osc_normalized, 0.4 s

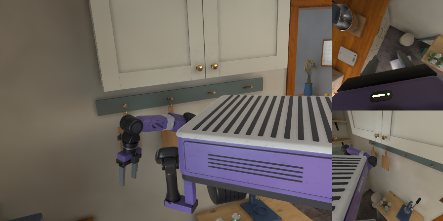R 733 57 1340, 19 4 -98, -10 -99 -6, 65. Camera 97 776 1888, 48 -84 -26, -88 -47 -9

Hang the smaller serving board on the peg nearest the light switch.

[0.390, -0.126, 0.125, -0.020, -0.589, 0.085, -0.18]
